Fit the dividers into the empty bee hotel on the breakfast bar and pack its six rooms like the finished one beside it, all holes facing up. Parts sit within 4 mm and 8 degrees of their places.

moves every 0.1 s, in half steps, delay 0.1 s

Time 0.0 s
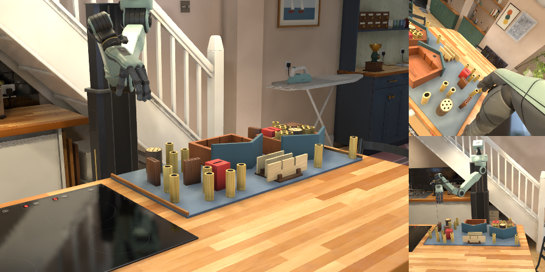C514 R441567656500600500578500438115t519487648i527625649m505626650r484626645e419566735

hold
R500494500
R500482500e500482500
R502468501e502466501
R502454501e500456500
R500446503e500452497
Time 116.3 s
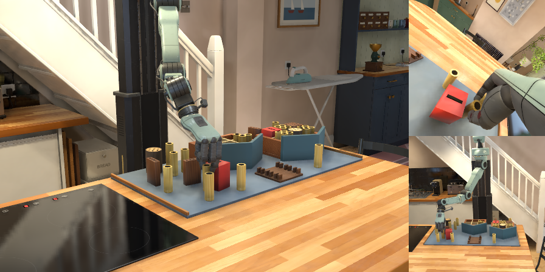C514 R505614608500600500563500423012t520533649i521576650m508553585r487549575e471559714

R500420500500500500500
R501414503t501505499m500500497r500501498
R503422507500496500500
R507438516500492500500
R512460533502490501500
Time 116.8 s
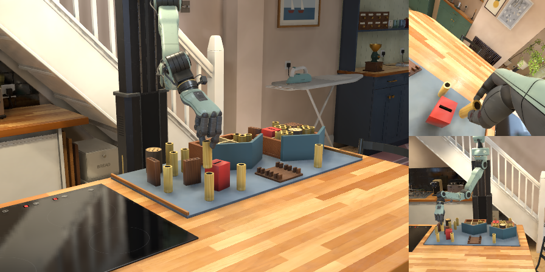C514 R505593609500600499565499424012t520534649i521576650m508553581r487550572e471558712

R520478552502488501500
R527490571503484499500
R530498584503482499500
R532502593500480500500
R535504596500478500500
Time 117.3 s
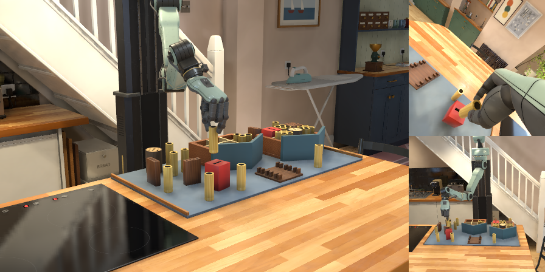C514 R511589627500600499575499434012t520534649i521576650m508553580r487550572e473567723

R535502596503478499500
R535502596503478499500
R536502597503476499500
R535502599503476499500
R535502596503476499500
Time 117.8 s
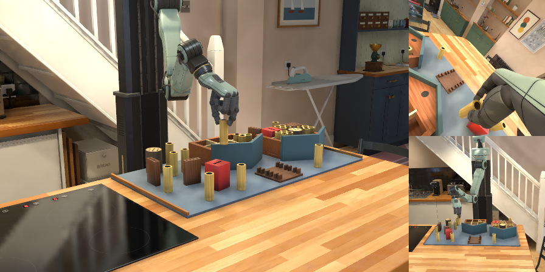C514 R521589654500600498587499451012t520534649i521576650m508553580r487550572e475577738

R535502596503476499500
R536502597502476501500
R536502597502478501500
R536502597503478499500
R535502596503478499500
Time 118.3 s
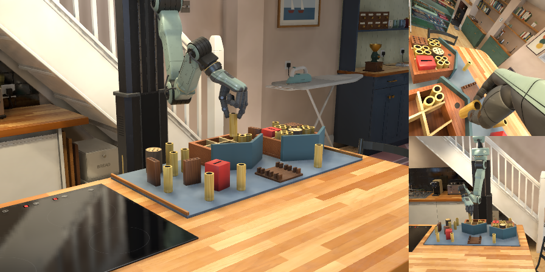C514 R531589683500600498596500473012t520534649i521576650m508553580r487550572e476582752

R534502594503480499500
R533502588503482499500
R525502574503486499500
R520504555503490499500
R513508532503492499500
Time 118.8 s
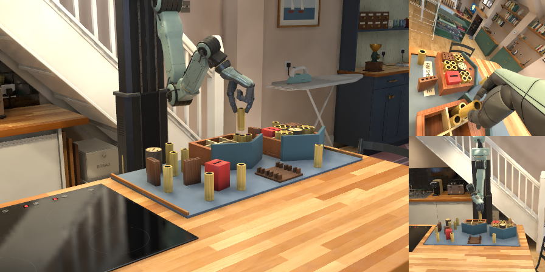C514 R538589704500600499599500487012t520534649i521576650m508553580r487550572e475586763

R507512516
R501510506
R501506503
hold
hold
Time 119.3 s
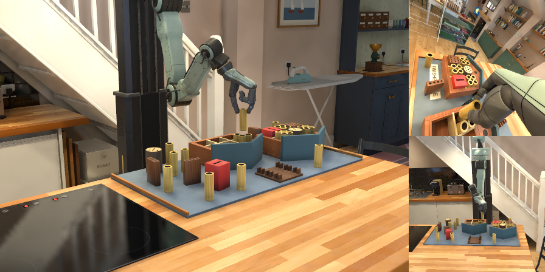C514 R540591707500600500599500490012t520534649i521576650m508553580r487550572e475586765

hold
R501506498499500502500
R501510498498500503500
R500516500500500504500
R500522500
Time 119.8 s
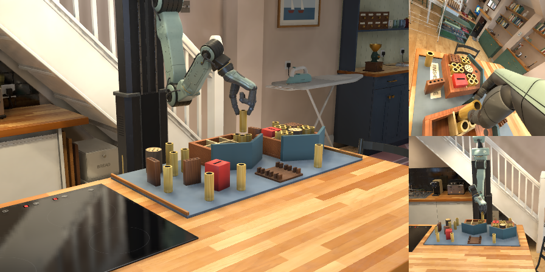C514 R540594707498600499599502490012t520534649i521576650m508553580r487550572e475586765

R500524500
R501524498
R499526497
R499524497
R499520497
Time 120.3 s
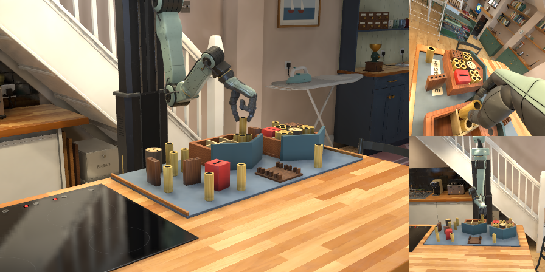C514 R540600707498600500599502490012t520534649i521576650m508553580r487550572e473587768

R500518500
R500516500
R500512500
R500508500
hold
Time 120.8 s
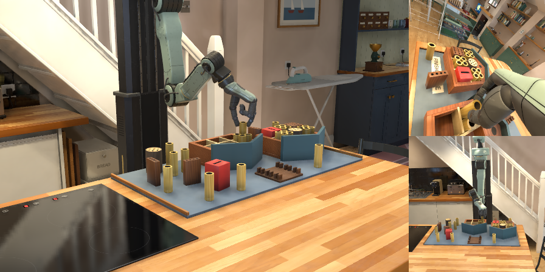C514 R540604706498600500599502490012t520534649i521576650m508553580r487550572e472587770

hold
hold
R500512500
R499524502
R499534502
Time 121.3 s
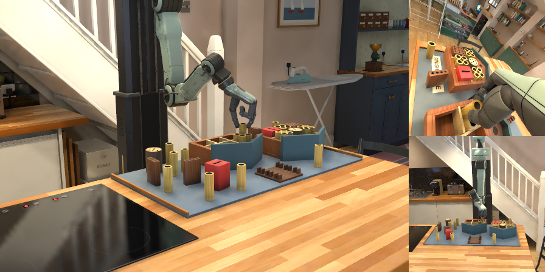C514 R540607706498600500599502490012t520534649i521576650m508553580r487550572e471588771

R500538500
R500534500
R500522500
R500512500
R500508500
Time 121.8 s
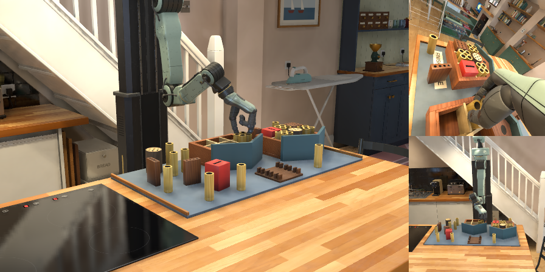C514 R540615706498600500599502490012t520534649i521576650m508553580r487550572e470588774

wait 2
Rt500505499i500496499r500500499
Rt500502500i500499500r500500499
Rt500499500i500501500r500500501
Rr500500501
Rt500499500i500501500
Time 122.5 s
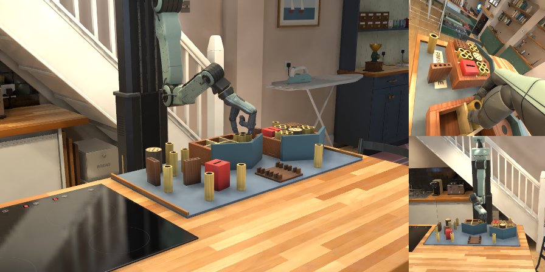C514 R540615706498600499599502490014t520532649i521578650m508553580r487550572e470588774

Rt500499500i500501500
Rt500497500i499503500
Rt500497500
Rm500500501r500500501
Rt500501500i500501500m500500503r500499504
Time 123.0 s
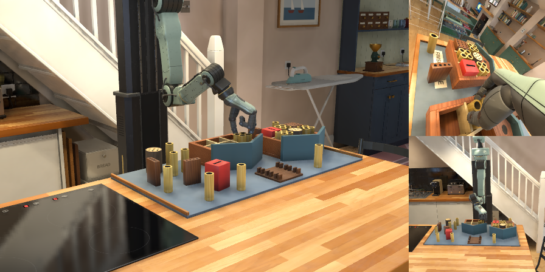C514 R540615706498600499599502490018t520529649i520580650m508553580r487550572e470588774

R500498500r500499505
R500490500m500500503r500499505
R500478500m499500503
R498464499497498501500r500500502
R494458494496496500500m500500503
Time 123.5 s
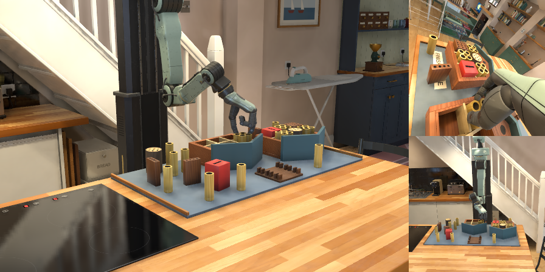C514 R540612706498600499599502490017t520531649i520581651m508552585r487548578e470588773

R485466479494494499500t500497499i499503499m500500503r500500501
R474480463492490498500t500493499i499507499
R461492448488488497500t500490500i499510500m500500503
R452498433485486498500t500489500i500511500
R445500426483482497500t500489500i500511500m500500501
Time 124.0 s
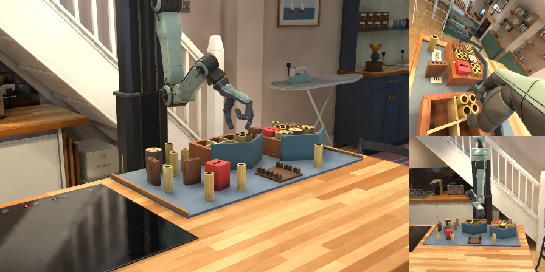C514 R533605697501599490600499498029t520523649i520590650m508552589r487548579e471587767

R442500422482480496500t500490500i500510500
R441502421480480495500t500493500
R442502419479480496500
R441502421479480496500
R441500421479478496500
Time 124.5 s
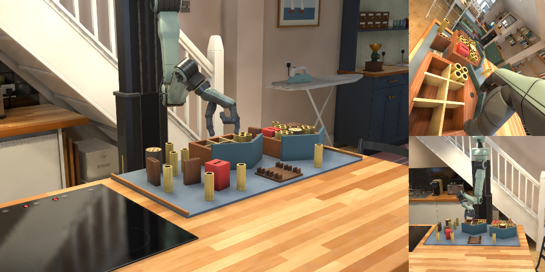C514 R515605672510595471598496520047t520511649i519601650m508552590r487548579e468584755

R442500419479478496500
R442500419479480496500
R442502419479480496500
R441502421479480496500
R443500425482482496500
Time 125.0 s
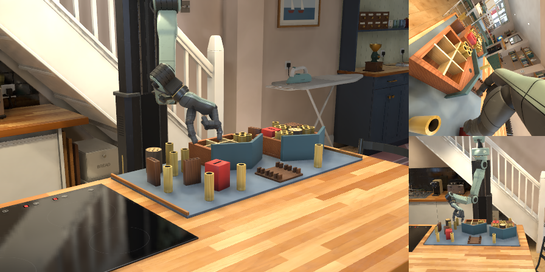C514 R501606651521588458592497539047t520511649i520601650m508552590r487548579e462578739

R449500431483486497500
R460502443487490499500
R470506458491492499500
R481512477493494500500
R494514491
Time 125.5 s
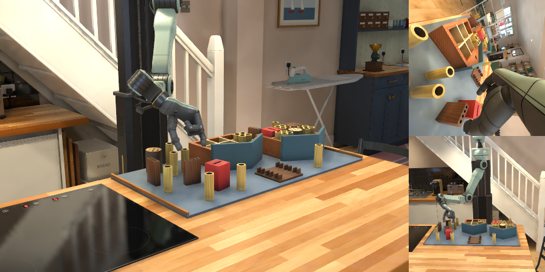C514 R490606634529582450587499550047t520511649i520601650m508552590r487548579e457571728

R498512499497500501500
R500506500
hold
hold
R502508497t500504500i500499500
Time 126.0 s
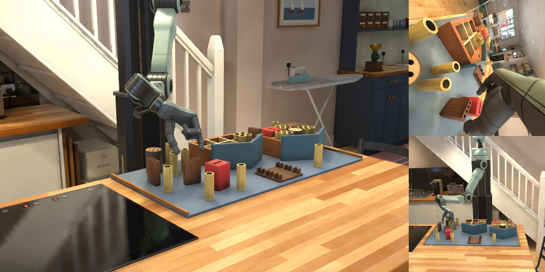C514 R489609634529581449586500551047t520511649i520601650m508552590r487548579e457571728

R504516493t500503500
R507522493t500507500i500495500m500500498r500500498
R508526491t500501500i500499500m499500500r500500501
R506526490t500501500i500499500m500500501r500500501
R504524490t500499500i500499500m500500501
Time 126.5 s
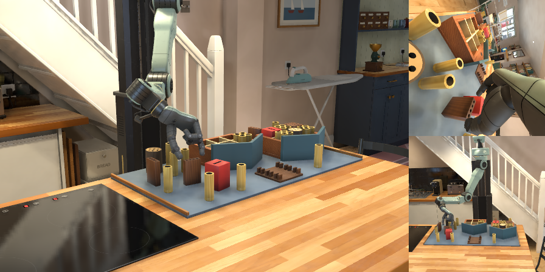C514 R491614632530581449586500551040t520516649i520598650m507552589r487548579e457570727

R504520493t500499500i500499500
R503516495
R501508498
R500502500
Rt500502500i500498500
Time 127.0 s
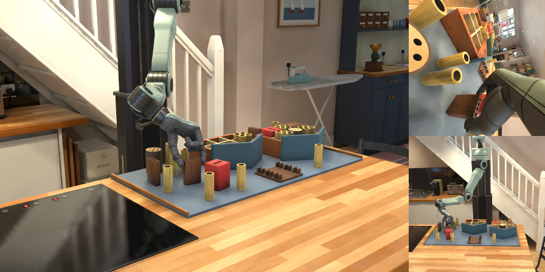C514 R491618630529581449586500551041t520515649i520598650m508552590r487548580e458570726

Rt500505500i500495500
Ri500495500
Rt500504500i500495500
Rt500499500i500499500
Rt500503500i500496500m500500499r500500499
R500498500t500505499i500495499m500500496r500500496
R500490500t500506499
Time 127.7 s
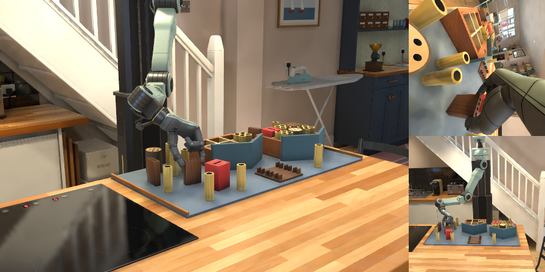C514 R491618630529581449586500550035t519519649i519592650m508552588r487548579e458570726

R500476500t500506499i500495499m500500496r500500496
R502454501500498500500i501495500m500500496r500500497
R503432507t500505500m500500496r500500497
R508416517500496500500i501494500m500500497r500501497
R515412533
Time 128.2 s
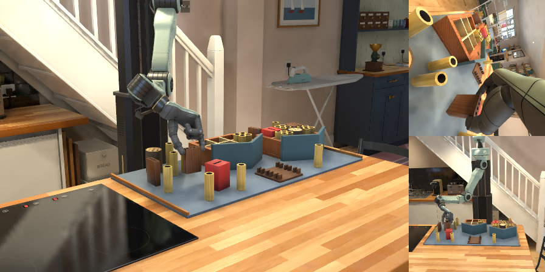C514 R492604632530581449586501552034t519519649i520592650m508552582r487549573e458570726

R526422553501496498500
R536440571501494498500
R542464585500494500500
R545482591500494500500
R546494594501494498500
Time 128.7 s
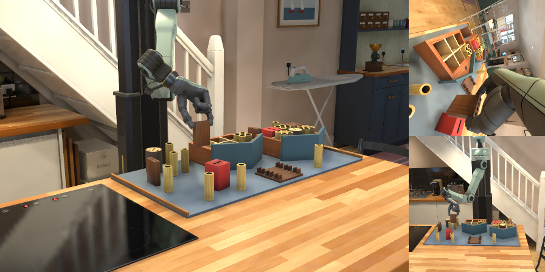C514 R503589654532581450583501556034t519519649i520592650m508552581r487549572e462577737

R547500595501494498500
R547502595501494498500
R546502594503494499500
R545502596503494499500
R545502596501494498500
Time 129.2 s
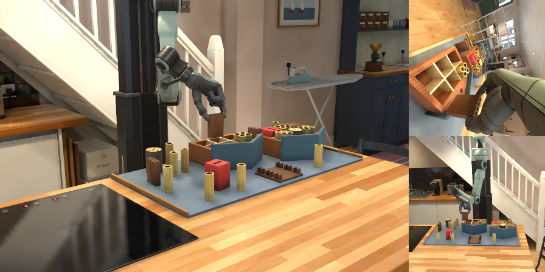C514 R515589681534581452581501559034t519519649i520592650m508552581r487549572e465585757

R546502594501494498500
R546500594501494498500
R545500591
R541502586501496498500
R533502572
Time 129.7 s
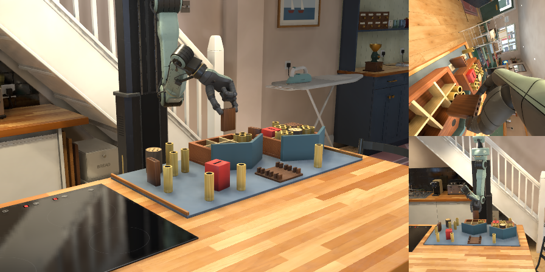C514 R526589703536581453579501562034t519519649i520592650m508552581r487549572e465589776

R526502553501496498500
R516508531
R508512514
R502510504
R501506503
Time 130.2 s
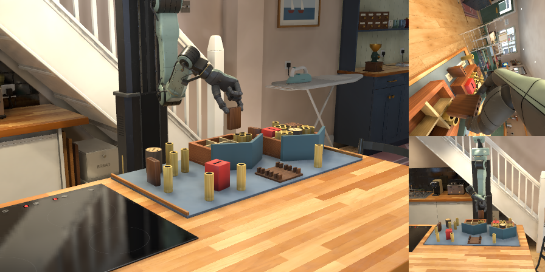C514 R530592712537581454578500563034t519519649i520592650m508552581r487549572e464589783

hold
hold
hold
R501506498t501506499i500495499m500501499r500501499
R501512498502500501500
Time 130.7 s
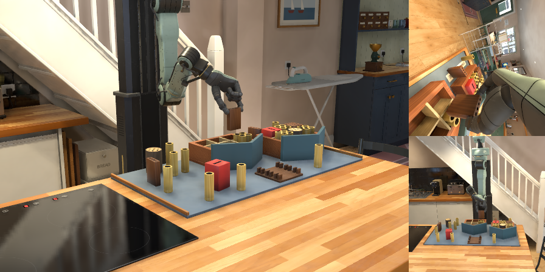C514 R530592712537581454578500563034t519519649i520592650m508553581r487550572e463589784

R500518500
R499524502
R499526502
R498524499
R498520499
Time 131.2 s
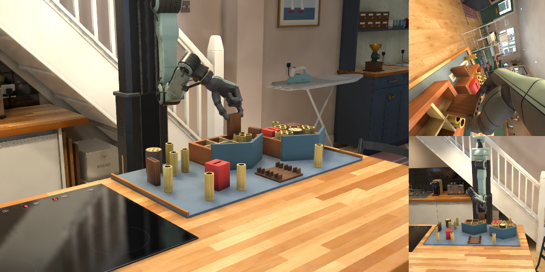C514 R530599712537581455577500563034t520519648i519592650m508553580r487550571e462589786

R500518500
R500514500
R500512500
R500508500
R502504501
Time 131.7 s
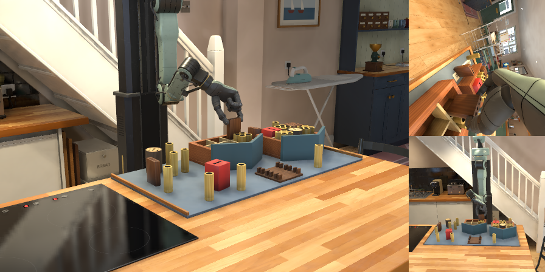C514 R530602712537581455577500563035t520519648i519592650m508553580r487550571e462589788

hold
hold
hold
R501508498
R502518497
R503528495
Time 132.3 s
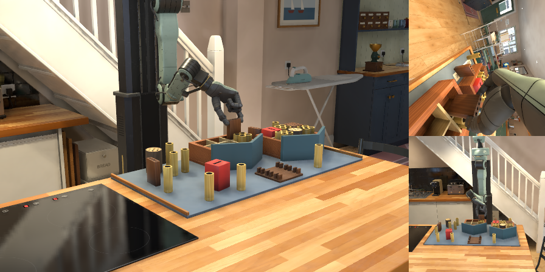C514 R531604711537581455578500563035t520519648i519592650m508553580r487550571e462589789

R504534498
R503538499
R500538500
R500528500
R500518500
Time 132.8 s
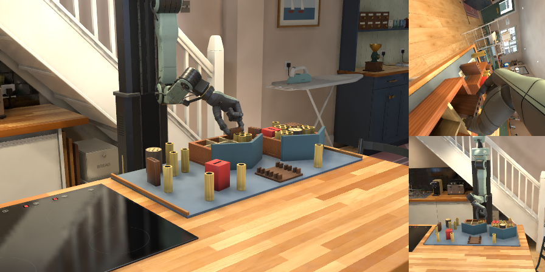C514 R531613711537581455577500563035t520519648i519592650m508553580r487550571e461589791

R500510500
R500506500
hold
hold
Rt500504500i501496500
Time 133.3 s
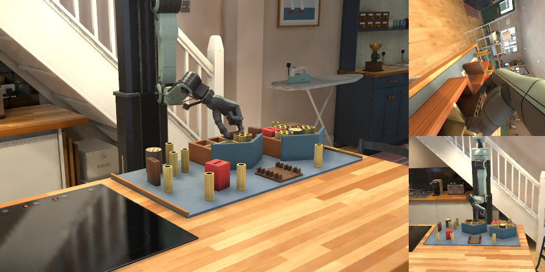C514 R531615711537581455578500563035t519519648i519593650m508553580r487550571e461589792

Rt500501500i500499500
Rt500499500i500501500
hold
Rt500499500i500501500
Rt500499500i500501500
R500498500t500499500
R500490500
R500476500i500501500m500500502r500499502
R498462496500506500500m500499506r500499505
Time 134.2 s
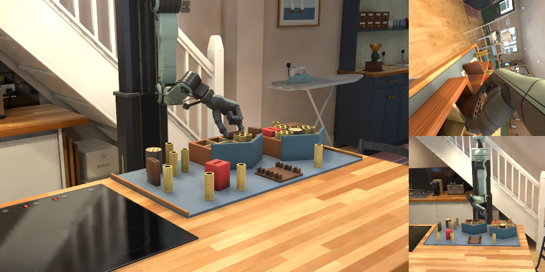C514 R531614711537581455578500563038t520517648i519595650m508553580r487550571e461589791

R492454490500512500500t500499500i500502500m500499506r500499506
R480466479500516500500t500495500i500505500m500499506r500499506
R470482465500520500500t500494500i500506500
R460492450500526500500
R452498440499532502500m500500501r500500501
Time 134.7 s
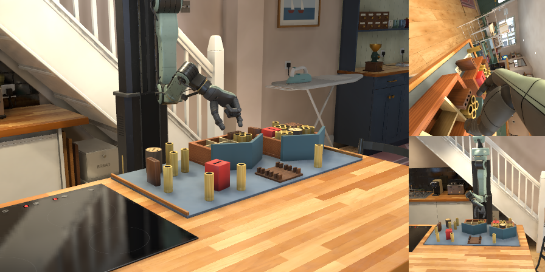C514 R524605703529581449587500549045t519512648i519601650m508552589r487548579e462589789

R449502438499536502500
R449500438500536500500
R451500439497538501500
R452500440497538501500
R453500443499538502500
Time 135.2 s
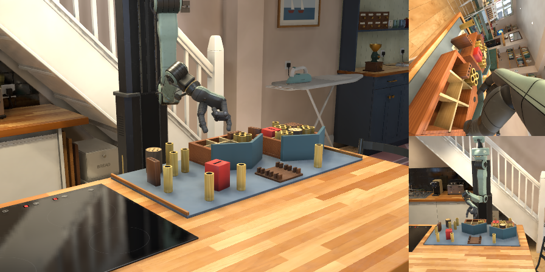C514 R511606687512581443598500520046t520511648i519601650m508552589r487549580e463589788

R453500443499538502500
R454500441499538502500
R454500441499538502500
R456500442497538501500
R456500442497538501500
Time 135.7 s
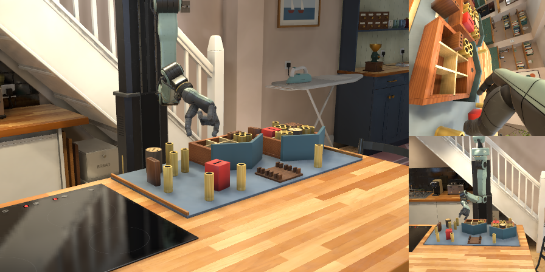C514 R497605671490581443599500484046t520511648i519601650m508552589r487549580e463589783

R454500441500538500500
R452500440500538500500
R453500438497536501500
R452500437499536502500
R450500436499538502500
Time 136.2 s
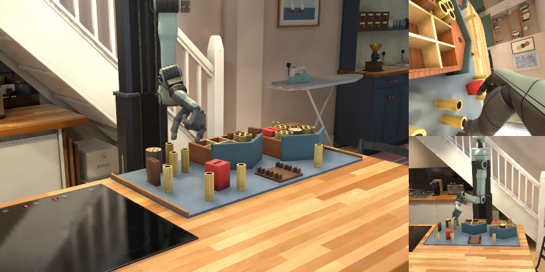C514 R483606654471581449587500451046t520511648i519601650m508552589r487549580e464588773

R449498434499538502500
R450498432499536502500
R451500435497534501500
R457502443497528501500
R466504456499520502500
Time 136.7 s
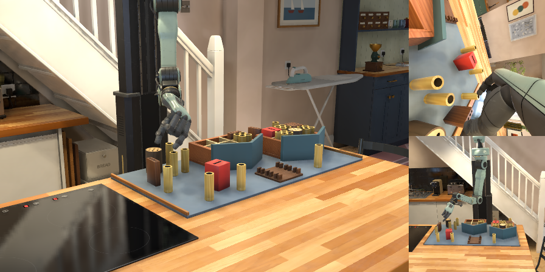C514 R467606636455581463564500423046t520511648i519601650m508552589r487549580e465585758

R481510474499514502500
R492516490499508502500
R499512497499504502500
R501506498
hold
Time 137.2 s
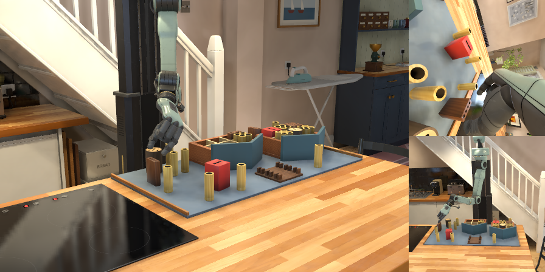C514 R464608632452581466558500418046t520511648i519601650m508552589r487549580e465585756

hold
hold
R497508498t500504500i501496500
R495516497t500506500m500500499r500500499
R491522495t500502500i500499500m500500501r500500501
